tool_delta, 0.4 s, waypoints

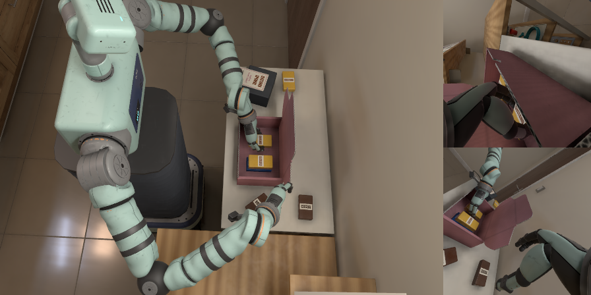R 172 1016 254, 34 94 6, 45 -22 86, 66, tips 13 0 105, 18 79 105, 4 78 105. L 145 1224 534, 53 84 8, -1 -9 100, 42, tips 12 -11 104, 18 -65 105, 3 -65 105. Base. Camera 1250, 0 92 38, 100 -1 0

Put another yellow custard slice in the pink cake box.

R500500500500500501501t500500500i500500500m500500500 L498501497500500500503t500501500i501498500m500498500
